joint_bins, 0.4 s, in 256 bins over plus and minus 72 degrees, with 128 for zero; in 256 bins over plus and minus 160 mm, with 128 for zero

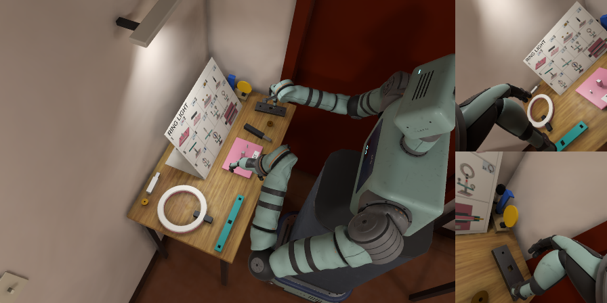R joints 10 25 -8 98 28 -113 111, 430 -387 122, 0 1 -100, 43 -90 -1, 61, tips 13 2 104, 20 77 105, 5 76 105. L joints 45 32 -46 128 79 -140 123, 396 81 306, 0 0 -100, -100 0 0, 81, tips 13 10 103, 20 -89 104, 5 -89 105. Torso joints 372. Base. Camera 279 587 1364, 17 -46 -87, -93 -36 1

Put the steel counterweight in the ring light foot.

137 123 131 97 116 138 144 195 128 128 128 128 128 128 128 128 128 128 128 128 128 128 128 128 255 128 128 128 128 128 128 128 128 128 128 128 128 128
